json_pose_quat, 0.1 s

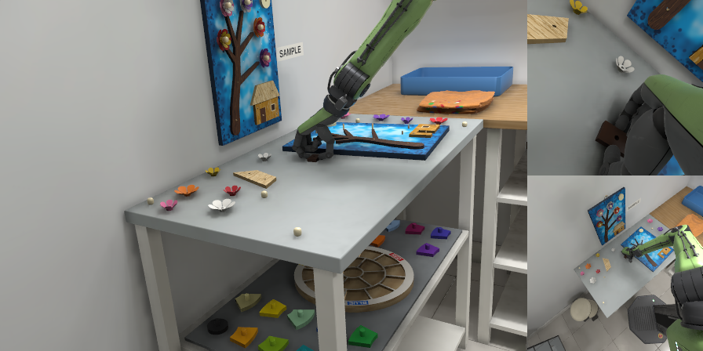R 211 -559 -3, -1 1 -100, 67 -74 -1, 11, tips 17 27 107, 18 63 108, 6 44 74, -10 40 66. Base. Camera 732 546 379, -31 -90 -32, -93 36 -10
{"arm": {"position": [0.211, -0.559, -0.003], "rotation": [0.006, -0.933, -0.359, 0.003], "gripper": 0.011, "thumb": [0.017, 0.027, 0.107], "index": [0.018, 0.063, 0.108], "middle": [0.006, 0.044, 0.074], "ring": [-0.010, 0.040, 0.066]}, "base": [0.000, 0.000, 0.000]}

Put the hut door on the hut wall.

{"arm": {"position": [0.210, -0.559, -0.003], "gripper": 0.000, "thumb": [0.017, 0.032, 0.104], "index": [0.019, 0.057, 0.104], "middle": [0.006, 0.044, 0.071], "ring": [-0.010, 0.040, 0.063]}}
